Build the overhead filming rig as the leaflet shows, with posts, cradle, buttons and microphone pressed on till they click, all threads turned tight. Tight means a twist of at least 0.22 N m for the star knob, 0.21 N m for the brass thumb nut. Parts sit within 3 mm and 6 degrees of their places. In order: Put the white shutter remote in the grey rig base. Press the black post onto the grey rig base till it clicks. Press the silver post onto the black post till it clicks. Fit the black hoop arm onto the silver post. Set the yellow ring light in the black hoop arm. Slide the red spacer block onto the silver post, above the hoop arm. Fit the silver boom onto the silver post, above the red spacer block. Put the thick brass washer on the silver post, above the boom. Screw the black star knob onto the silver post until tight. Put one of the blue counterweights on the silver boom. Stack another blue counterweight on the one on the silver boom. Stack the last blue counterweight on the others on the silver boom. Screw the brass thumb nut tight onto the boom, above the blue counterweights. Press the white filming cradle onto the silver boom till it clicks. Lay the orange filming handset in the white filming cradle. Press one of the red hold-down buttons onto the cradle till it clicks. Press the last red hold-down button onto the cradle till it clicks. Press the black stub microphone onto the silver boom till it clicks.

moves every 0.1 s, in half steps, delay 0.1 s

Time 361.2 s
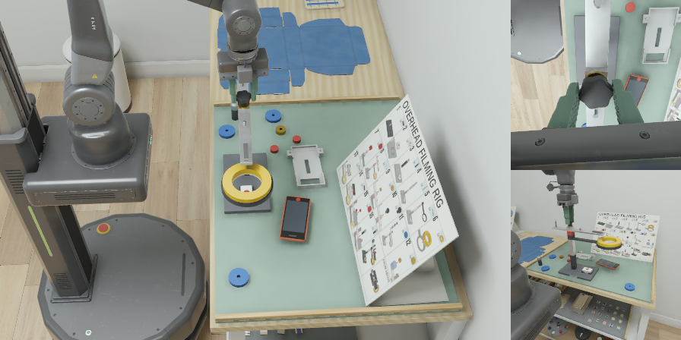C548 R491749526500600500599500513036e416637532

R498502499498516499500
R498502499498532499500
R500502500500538500500
R500502500500538500500
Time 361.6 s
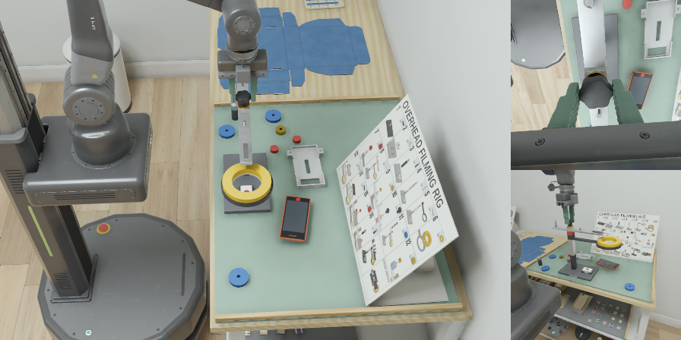C548 R491749526500600500600500501036e415637531

R498502499498538499500
R498502499498538499500
R498502499498540499500
R498502499498540499500
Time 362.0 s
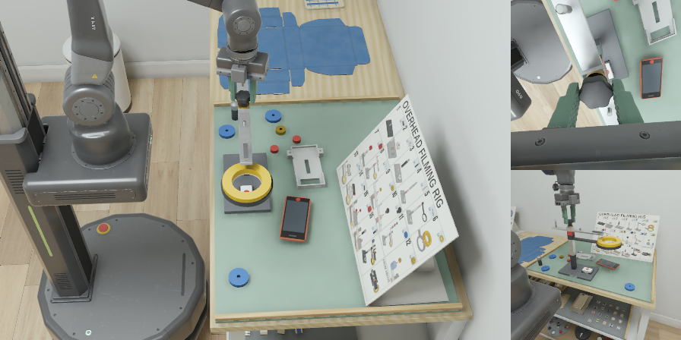C548 R491749526499600500596501473036e416637532

R498502499498540499500
R498502499498540499500
R498502499498540499500
R498502499498538499500
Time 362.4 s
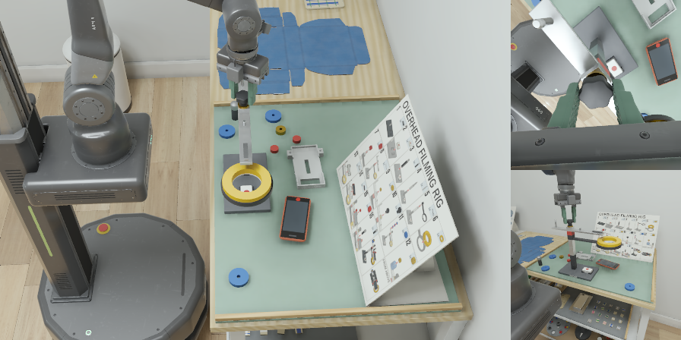C548 R491749526499600500585501447036e416637532

R498502499498526499500
hold
hold
R498502499498504499517
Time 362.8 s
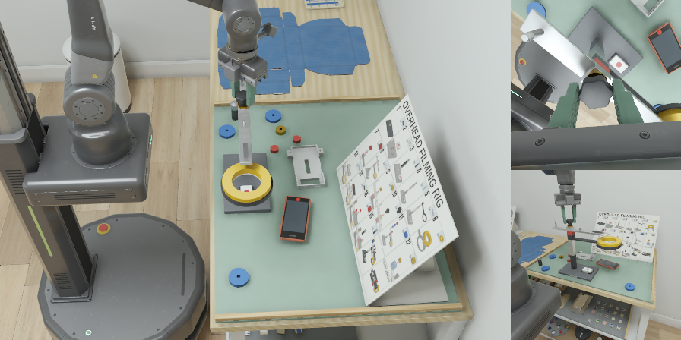C548 R491749526499600501575501434036e416637531

hold
hold
hold
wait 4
R500496500
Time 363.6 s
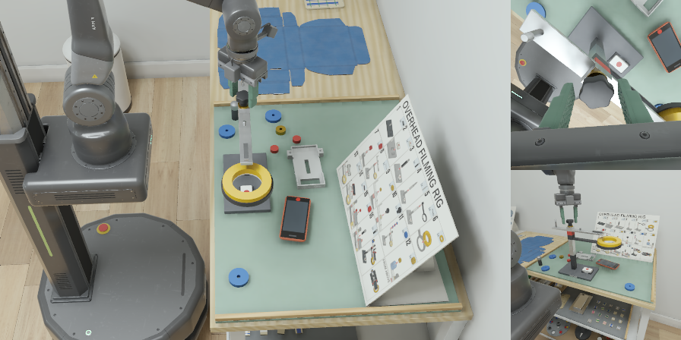C548 R491749526499600500575501433053e416637532

R500486500
R498474496500500500515
R487466480500498500500
R474466459500492500500
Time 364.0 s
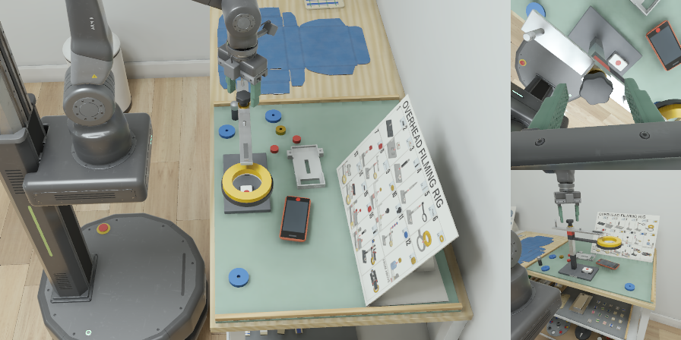C548 R491746526500600500574500433068e414637531

R462484434500476500500
R455506416497456501500
R455518411496438502500
R458524415493424503500
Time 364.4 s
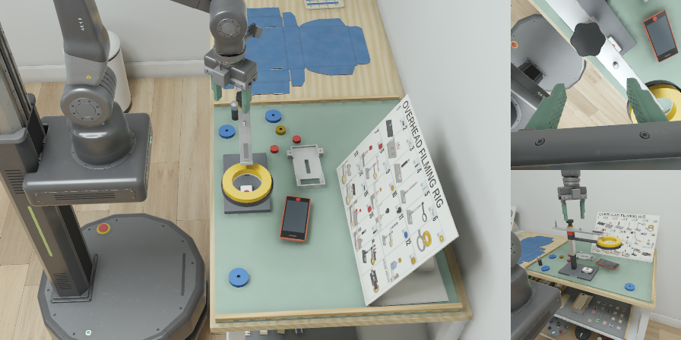C548 R483743512500600500585500448068e406636529

R460528419493418503500
R462530423494418501500
R467530423494418498500
R467532423494416498500
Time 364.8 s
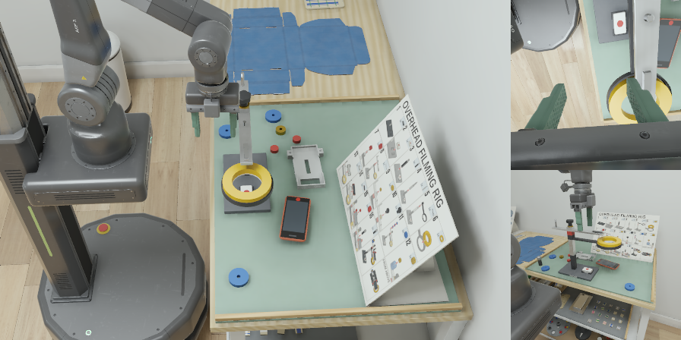C548 R475748494500600496600500504068e406636528

R468534424494416498500
R473536425494418498500
R480542428494418498500
R489550433495416497500
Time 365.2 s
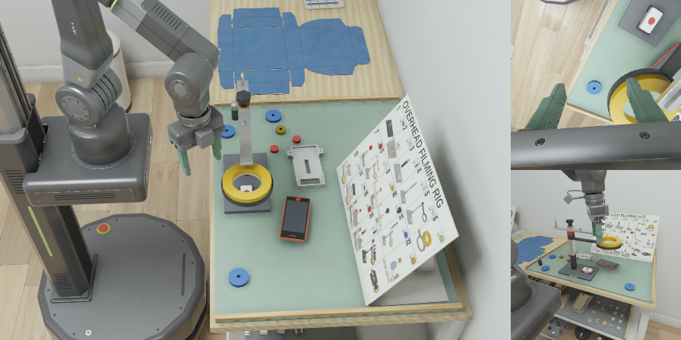C548 R468756478506600494578499562068e410637525

R505560441496416495500
R520566451496418495500
R532570459497418493500
R536570464499418494500
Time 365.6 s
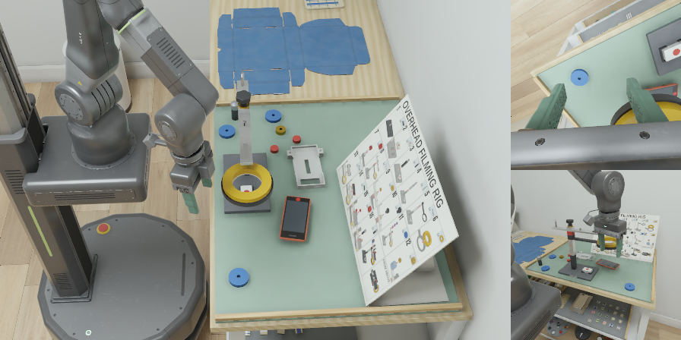C548 R468768464512599497526499597068e423640513

R536570466499418494500
R536570466502418494500
R539572466502420494500
R540576464501426496500
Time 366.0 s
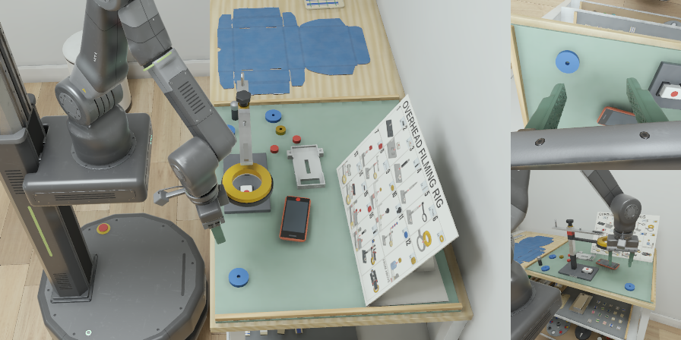C548 R477784456516599507465499594068e440649496

R541574467501444496500
R537568469501464498500
R527548477500482500500
R516530487498494499500
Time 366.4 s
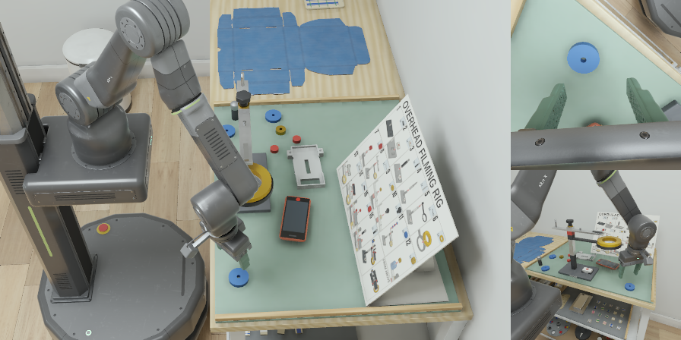C548 R486801448513598515429499570068e454663482

R506512494
hold
hold
hold
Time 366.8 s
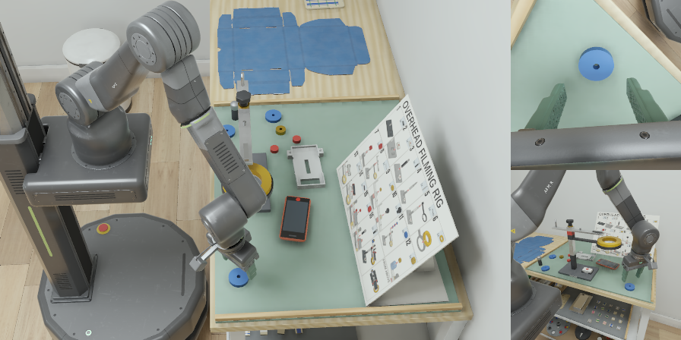C548 R488805446513598514427500568068e457667479

hold
hold
R498496503
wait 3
R501510503
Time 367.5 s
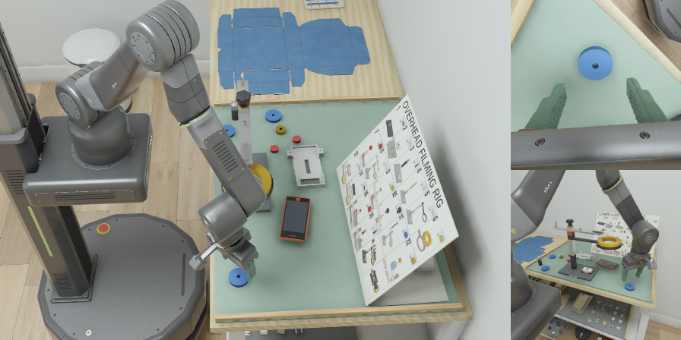C548 R488805446513598514427500568068e457667480

R499526504501500498500
R498540503
R499546502
R499540502
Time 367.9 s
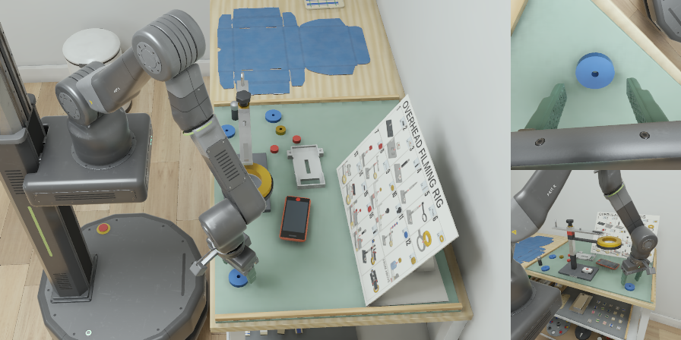C548 R488812447514598515427500568068e459670477

R499528502
R498512503
hold
R499498502
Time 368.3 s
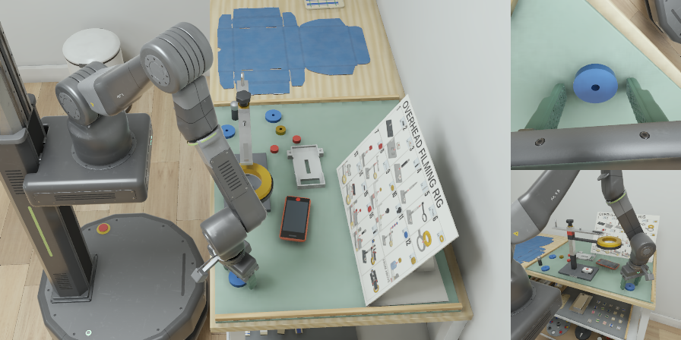C548 R488817447514598515427500568068e462675474

hold
R499500502500500500460
R499500502500500500460
R499498502500500500460
hold
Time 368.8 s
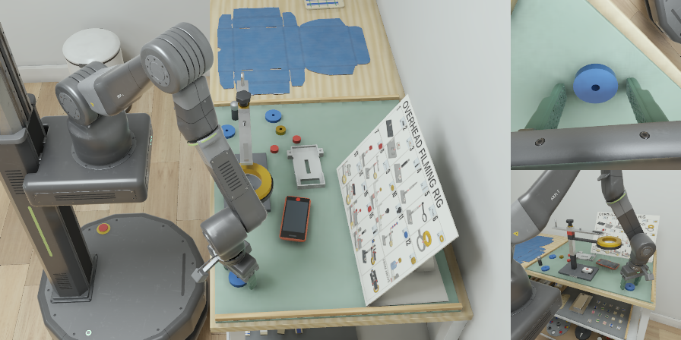C548 R488817447514598515427500568067e463675474

R497498501500500500460
R497498501500500500490
R497498501500500500490
R499498502500500500490
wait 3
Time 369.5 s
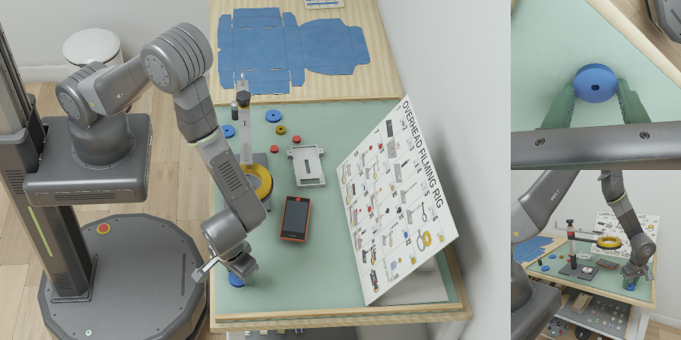C548 R488817447513598515427500568046e463675474

hold
R499486502
R495470504
R483446511
R473424516
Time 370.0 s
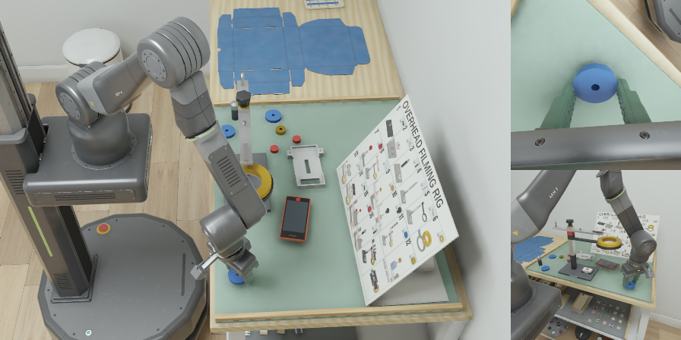C548 R487813447514598515427500568046e461673476

R467410521500498500500
R464406526500496500500
R463404531500496500500
R465404532500494500500
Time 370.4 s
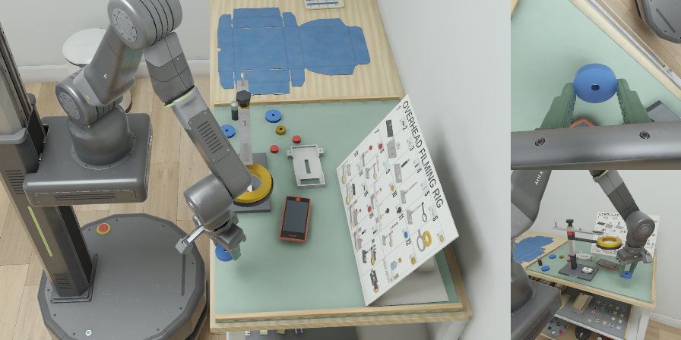C548 R480793452514598515426500567046e449659485

R467406536500492500500
R468408541502494501500
R472410546502494501500
R473412552500494500500
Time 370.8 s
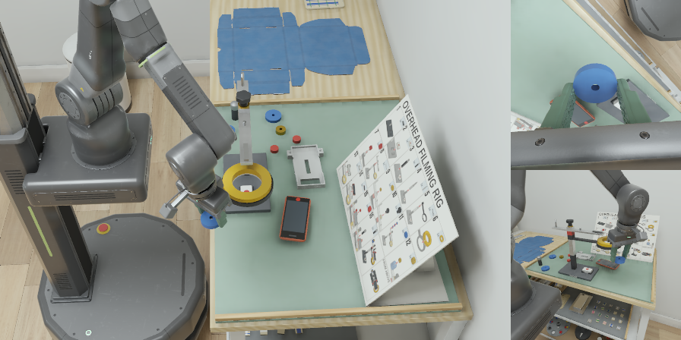C548 R473773460513598516423500563046e434646500

R478416560500494500500
R483422570500492500500
R492434581500492500500
R500444588502494501500
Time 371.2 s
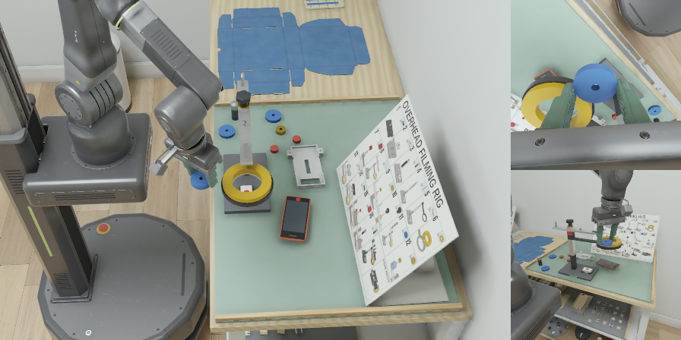C548 R469755474512598516419500559046e417638516

R506450593503494499500
R512456594501494498500
R520462597501494498500
R526468599502492501500
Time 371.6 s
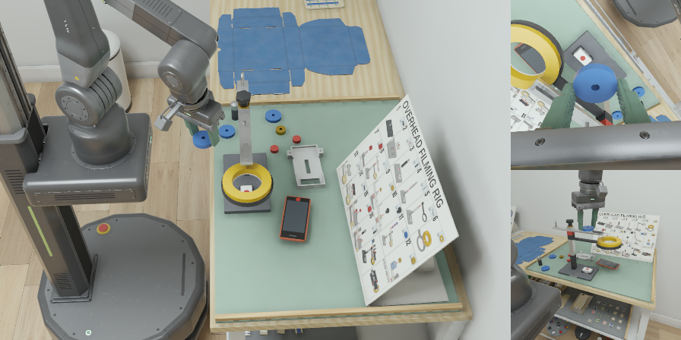C548 R471745495511598516417500555046e402636528

R532474597502492501500
R537478596501494498500
R541482598501494498500
R544484598503494499500
